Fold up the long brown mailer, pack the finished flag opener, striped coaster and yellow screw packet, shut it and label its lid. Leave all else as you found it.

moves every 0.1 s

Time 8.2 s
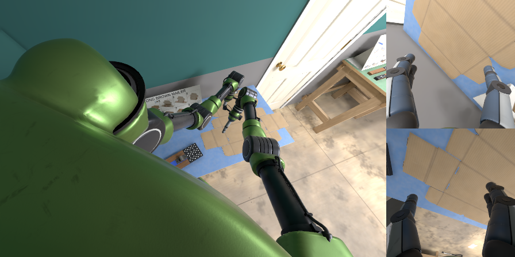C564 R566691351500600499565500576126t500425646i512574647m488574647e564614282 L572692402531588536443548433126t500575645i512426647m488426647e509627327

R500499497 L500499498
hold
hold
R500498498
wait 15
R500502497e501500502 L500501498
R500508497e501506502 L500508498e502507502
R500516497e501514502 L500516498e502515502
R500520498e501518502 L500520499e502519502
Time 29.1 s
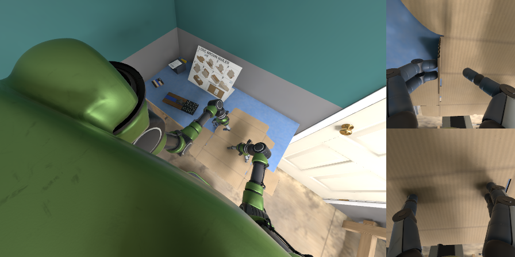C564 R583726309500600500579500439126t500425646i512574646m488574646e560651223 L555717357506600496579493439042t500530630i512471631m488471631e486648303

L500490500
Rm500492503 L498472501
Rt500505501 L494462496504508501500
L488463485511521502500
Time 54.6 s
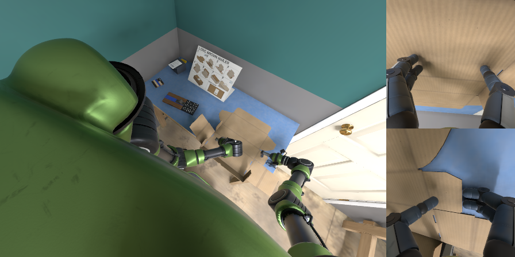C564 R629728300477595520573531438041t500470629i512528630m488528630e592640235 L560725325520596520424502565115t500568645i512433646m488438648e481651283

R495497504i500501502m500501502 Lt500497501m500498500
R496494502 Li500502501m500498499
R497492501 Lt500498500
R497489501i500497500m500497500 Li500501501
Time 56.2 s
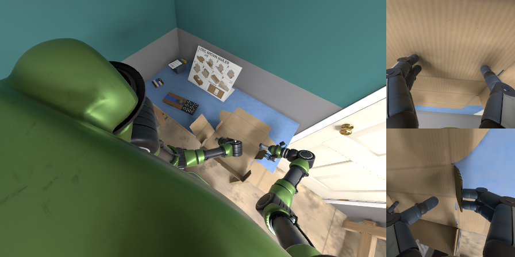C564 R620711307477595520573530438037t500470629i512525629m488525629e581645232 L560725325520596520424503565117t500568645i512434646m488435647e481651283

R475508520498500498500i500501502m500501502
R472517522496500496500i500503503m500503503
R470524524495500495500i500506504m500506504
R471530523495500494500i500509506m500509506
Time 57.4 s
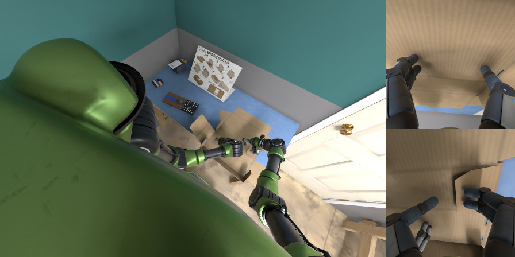C564 R604724320490599509575514436043t500470629i512530631m488530631e575645238 L560725325520596520424502565117t500568645i512433646m488435647e481651282

R523476481497500497500
R527482477496500496500
R528490477496500496500
R520496482497500497500
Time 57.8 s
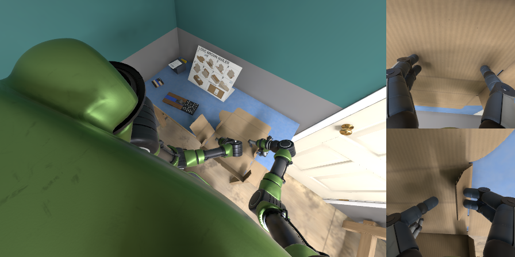C564 R612718314493600506576509435042t500470629i512529631m488529631e575646234 L560725325520596520424502565117t500568645i512433646m488435647e481651283

R512499490
hold
hold
hold
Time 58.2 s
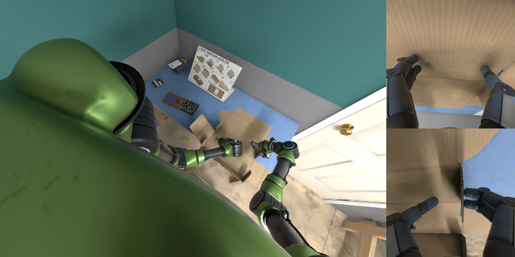C564 R615718311495600505576507435042t500470629i512529631m488529631e575646234 L560725325520596520424502565117t500568645i512433646m488435647e481651283

hold
R502500497494500503500t500505500i500495500m500495500
R504501494488500507500
R507501491479499513500i500495500m500495500
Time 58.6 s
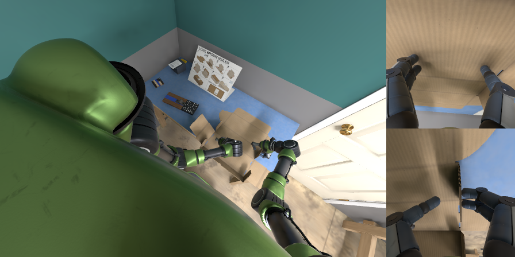C564 R616718310491600498576506435034t500474629i512525631m488525631e577645236 L560725325520596520424502565117t500568645i512433646m488435647e481651283

R508502488474499516500t500504500i500495500m500495500
R508501488473499516500t500502499i500498499m500498499
R507500489477499514500t500500501i500499500m500499500
R504499492484499510500t500504500i500495500m500495500
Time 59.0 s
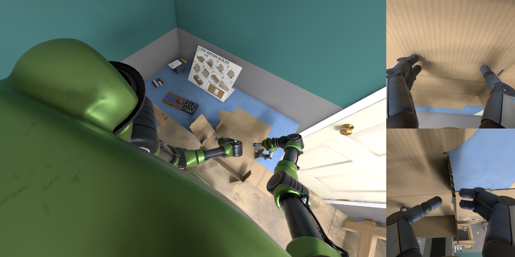C564 R617719306474592471576501435029t500476629i512522630m488522630e591633250 L560725325520596519424502565117t500568645i512433646m488435647e481651282

Rt500504501
Rt500505500i500495500m500495500
Rt500505500i500495500m500495500
Rt500505500i500495500m500495500
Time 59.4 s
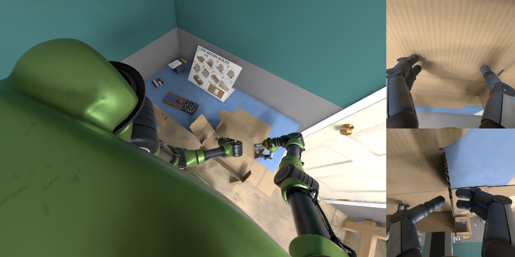C564 R618718304471590466576500435016t500482629i512516630m488516630e596626256 L560725325520596520424502565117t500568645i512433646m488435647e481651282

Rt500505500i500495500m500495500
Rt500505500i500495500m500495500
Rt500505500i500495500m500495500
Rt500505500i500495500m500495500
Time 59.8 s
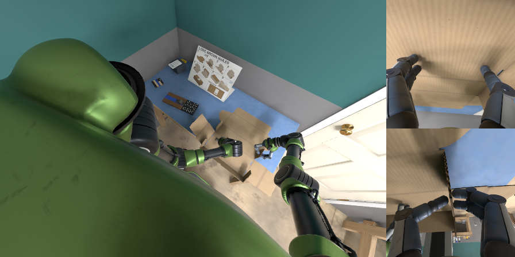C564 R618718305471590466576500435004t500489629i512510630m488510631e596626256 L560725325520596520424502565117t500568645i512433646m488435647e481651282

Rt500505500i500495500m500495500
Rt500505500i500495500m500495500
Rt500503498i500498499m500498499
Rt500508493i500494495m500494495
Rt500513489i500490493m500490493
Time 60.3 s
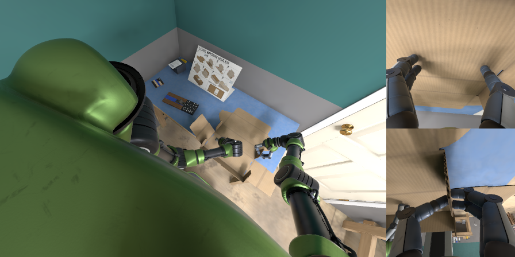C564 R618718305471590466576500435000t500492629i512507630m488508631e596626256 L560725325520596520424502565117t500568645i512433646m488435647e481651282

Rt500513489m500489493
Rt500513491i500490494
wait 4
R500497500
hold
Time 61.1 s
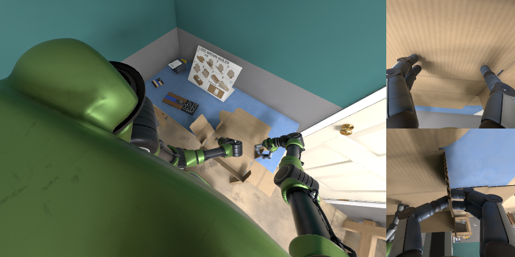C564 R617718304471590466576500435000t500493628i512507630m488507630e596626256 L560725325520596519424502565117t500568645i512433646m488435647e480651282

hold
hold
hold
R499496499504500497500
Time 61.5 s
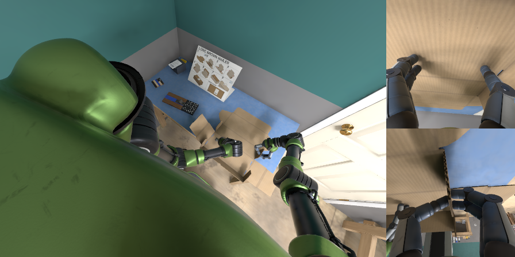C564 R617718304471590466576500435000t500493628i512507630m488507630e596627255 L560725325520596519424502565117t500568645i512433646m488435647e480651282

R496493496508500494500
R493491492512500490500
R489490488515500487500
R487490485518500485500
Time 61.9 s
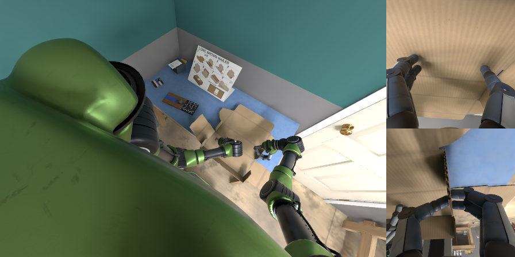C564 R615717302482596478576500435000t500493628i512507630m488507630e585639243 L559725324520596519424502565117t500568645i512433646m488435647e480651282

R485491483520500483500 L497511499502500502500
R484493482521500483500
R483495482522500482500
R483497482522500482500i500488492m500489493
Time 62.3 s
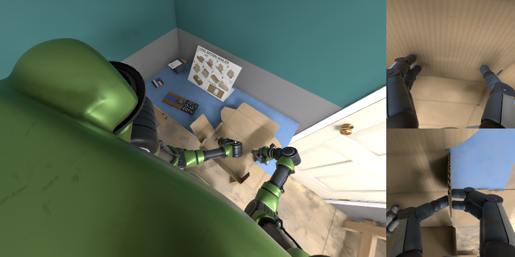C564 R611716298501600501576500435000t500493629i512508631m488507630e568649226 L559725324519596520425501566118t500567645i512429645m488435647e480651283

R483500483522500482500
R483504483521500483500
R484507484519500484500t500512491i500487491
R485510485517500485500
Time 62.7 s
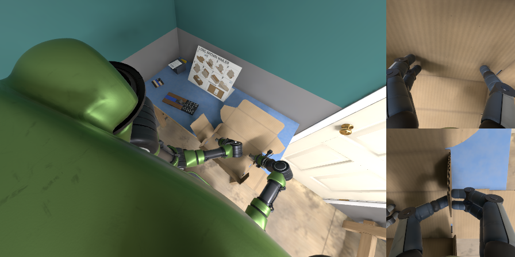C564 R608716294520595523576500435000t500493629i512508630m488507630e553652210 L559725324519596520425501566118t500567645i512429644m488435647e480651283

R487512487515499487500
R489513490512499490500
R491513492509499493500
hold
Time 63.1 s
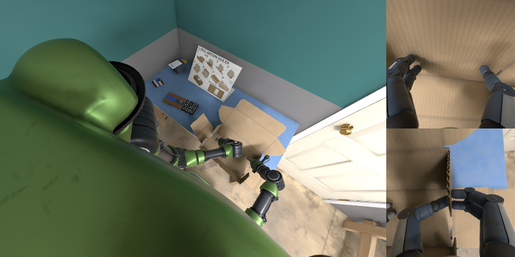C564 R607717292531588536576500435000t500493628i512508629m488507630e545652201 L560725325519596520425501566118t500567645i512428644m488435647e481651283

hold
hold
hold
L498504503i500506502
L498498503t500501500i500505502m500499500
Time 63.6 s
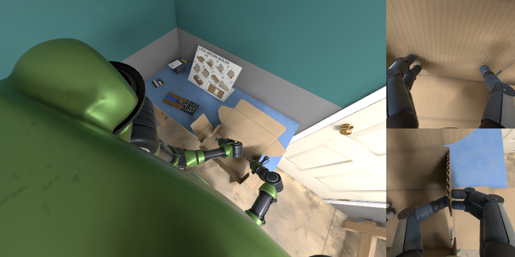C564 R606717291532587537576500435000t500493628i512508629m488507630e543651199 L560725325519596520425501566118t500567646i512428644m488435647e481651283

L498487503t500502500i500504502m500498500
L494475503t500499500i500506502m500499500
Rt500513491i500488495 L477463507502502501500t500495501i500507502m500503501
L455459511502504500500t500489502i500509502m500508501
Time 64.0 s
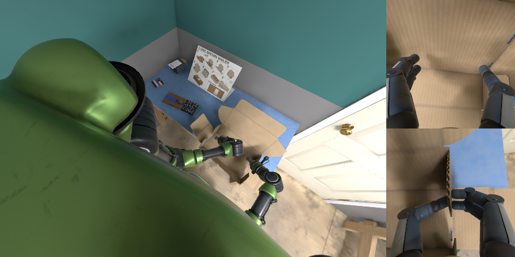C564 R606717291532587537576500435000t500493628i512508629m488507629e542651198 L556717325518596521425500566113t500564646i512435647m488435647e478652282

L434461511502505500500t500496500i500505500m500504500
L422465507502504499500t500494499i500507499m500506499
L417470499t500492499i500510499m500509499
L421475493501501498500t500490499i500511499m500510499
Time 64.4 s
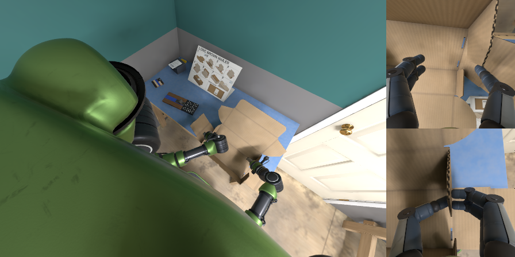C564 R606717291532587537576500435000t500493627i512509629m488507629e543651198 L533707328520595522428499569092t500555646i512446646m488445647e456651275

L444492494t500489500i500512500m500511500
L471510499t500488495i500513494m500512497
L493521503t500488491i500513490m500512493
L502522504t500494493i500506493m500506496
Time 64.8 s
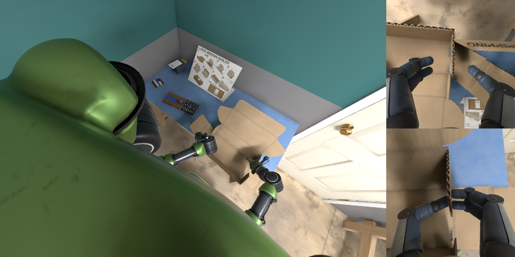C564 R606717291532587537576500435000t500493627i512508630m488507630e543651198 L523709327521595522428500569062t500540640i512463639m488460642e445649270

L503515503t500495493i500504493m500505493
Lt500496493i500504493m500504493
Lt500495493i500505493m500504493
Lt500495495i500505496m500504493
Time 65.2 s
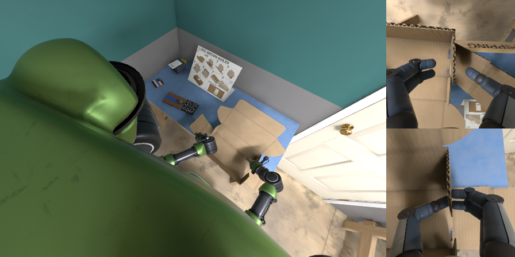C564 R606717291532587537576500435000t500493627i512508630m488507629e543651198 L523711328521595522428500569051t500534631i512468631m488465634e445649270

Lt500495497i500505498m500505495
Lt500495499i500505500m500505497
Lt500495499i500505500m500505499
Lt500495500i500505500m500505500
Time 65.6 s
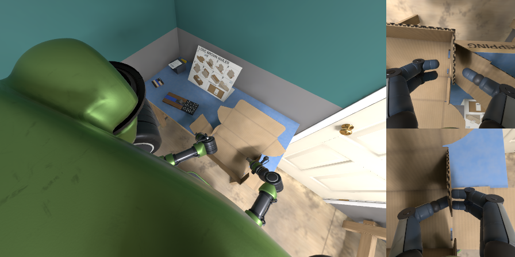C564 R606717291532587537576500435000t500493627i512508630m488507629e543651198 L523711328521595522428500569039t500528629i512474630m488471630e445649270

Lt500495500i500505500m500505500
Lt500495500i500505500m500505500
Lt500495500i500505500m500505500
Lt500495500i500505500m500505500
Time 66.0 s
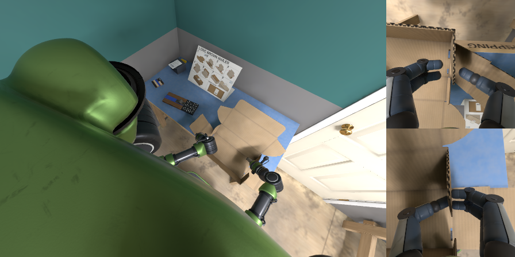C564 R606717291532587537576500435000t500493627i512508630m488507629e543651198 L523711328521595522428500569027t500522629i512479630m488477630e445649270

Lt500495500i500505500m500505500
Lt500495500i500505500m500505500
Rt500512492i500488493 Lt500495500i500505500m500505500
Lt500495500i500505500m500505500
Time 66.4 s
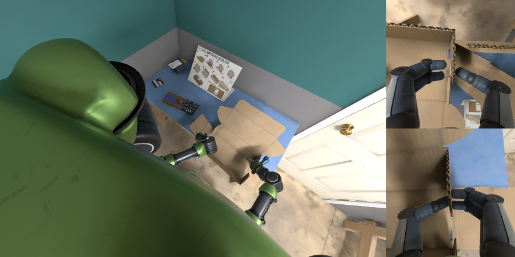C564 R606717291532587537576500435000t500493627i512508629m488507629e543651198 L523711328521595522428500569015t500516629i512485630m488483630e445649270

Lt500495500i500505500m500505500
Lt500495500i500505500m500505500
Lt500495500i500505500m500505500
Lt500495500i500505500m500505500
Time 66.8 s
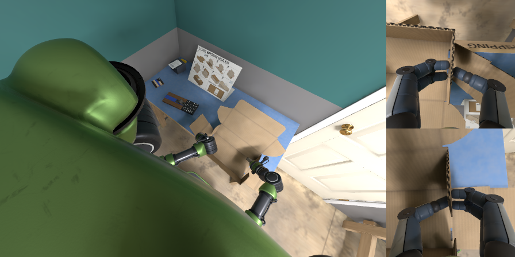C564 R606717291532588537576500435000t500493627i512508629m488507629e543651198 L523711328521595522428500569004t500510630i512491631m488489631e445649270

Lt500495500i500505500m500505500
Lt500501500i500499500m500505500
Li500499499m500505500
Lt500494496i500505497m500503498
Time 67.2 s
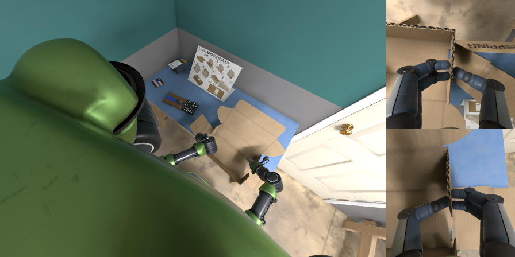C564 R606717291532588537576500435000t500493627i512508629m488507629e543651198 L523711328521595522428500569001t500511630i512491630m488494631e445649270

Lt500486491i500510495m500506495
Lt500483488i500512493m500508493
Lm500509494
Lt500486490
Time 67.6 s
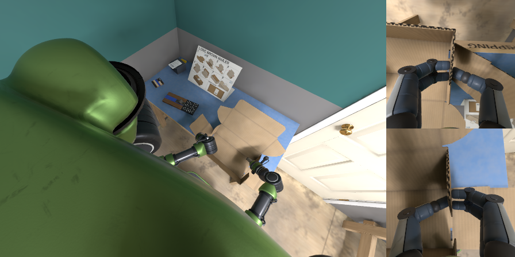C564 R606717291531588537576500435000t500493627i512508629m488507629e543651198 L523711328521595522428500569000t500507629i512492630m488493630e445649270

hold
Lm500510494
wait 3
L500500501
L499500502
hold
Rt500511493
hold
hold
L500501501
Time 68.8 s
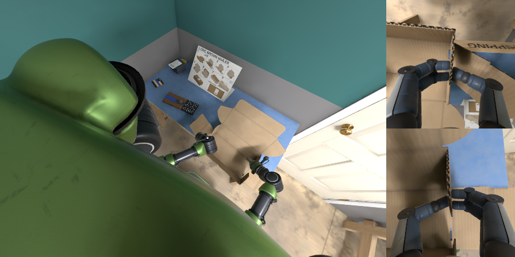C564 R606717291531588537576500435000t500493627i512508629m488507629e543651198 L523711328521595522428500569000t500507629i512492630m488493630e446649270

R497508498 L501503503
R496510497501500499500 L505505508500499500500
R494512495503501497500 L509508512t500487491i500513493
R493514494505501495500 L513512515
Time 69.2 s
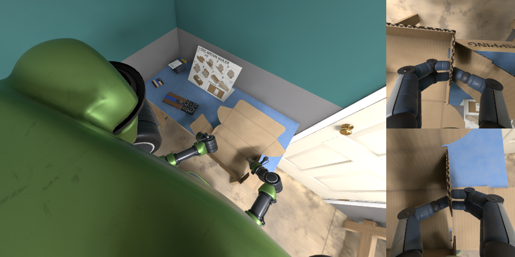C564 R606718291533586538575500434000t500493627i512508629m488507629e542651198 L525712330521595522427501569000t500507628i512492629m488493630e448650271

R492515493506501495500 L514515516
R492516493506501495500 L513517516
R493516493506501495500t500512492i500489495m500489494 L511517514
R493516493505502495500 L507514510
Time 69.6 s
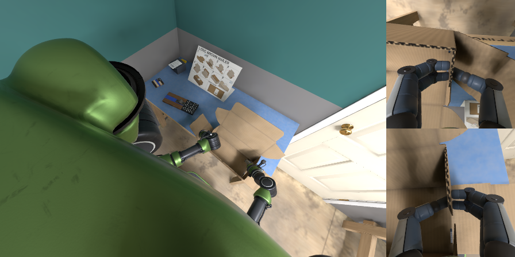C564 R604720289539581544574500433000t500493627i512508628m488508630e538650193 L529716335521595522427501568000t500507628i512492629m488492630e454651273

R493516493505502495500
R493515493506502495500 Lt500488493m500511492
R494514493506501495500 Lt500491495i500510496m500508495
R496511495 L499504500t500497498i500504498m500503498
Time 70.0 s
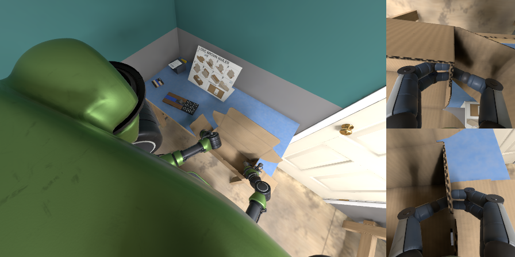C564 R603721287545575548573500432000t500494626i512508629m488508631e535649190 L530717336521595522427501568000t500507628i512492629m488492630e456651273

R496512495 Lt500501500i500499500m500499500
Lt500502500i500498500m500498500
Lt500503500i500497501m500497500
Lt500504500i500496500m500496500
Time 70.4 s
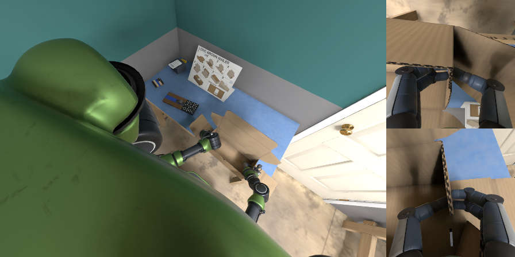C564 R602723286546574549573500431000t500494626i512508629m488508631e534648189 L530718336521595522427500568002t500509628i512490630m488490631e456651273

Lt500513501i500488501m500488500
Lt500515501i500487501m500486500
R499507498500500500500
hold
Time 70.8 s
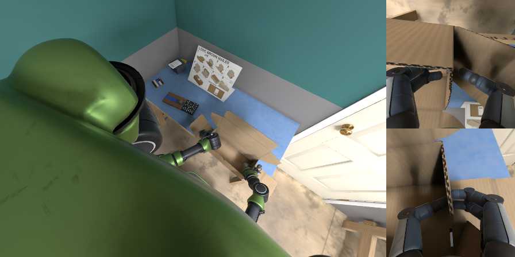C564 R602723286547574549573500431000t500494626i512508629m488508631e534648189 L530718336521595522427500569029t500523629i512478631m488477631e455651273

hold
Lt500501500i500499500
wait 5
L501500499
hold
hold
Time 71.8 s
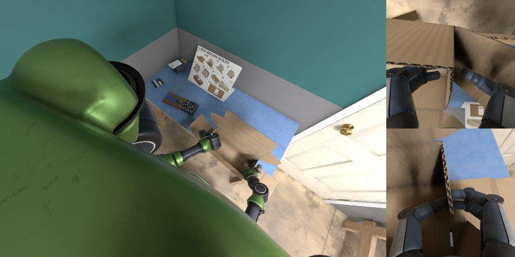C564 R602723286547573549572499431000t500494626i512508629m488508631e534648188 L530718336521595522427500569033t500526629i512476631m488475631e455651273

hold
L498492498
L496484496
L494473493
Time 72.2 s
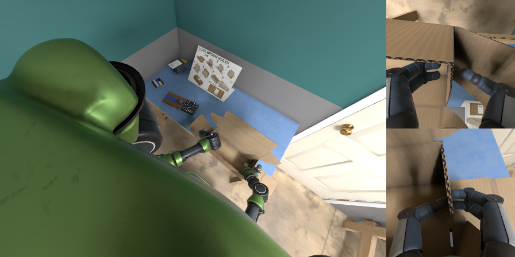C564 R602723286547573549572499431000t500494626i512508629m488508631e534648188 L530715335521595522427500569033t500526629i512476631m488475631e455651273

L491466493499501499500t500504500i500496500m500496500
L483459503491502494500
L473454515482504488500t500502500i500498500m500498500
L465452529477505484500t500505500i500495500m500495500
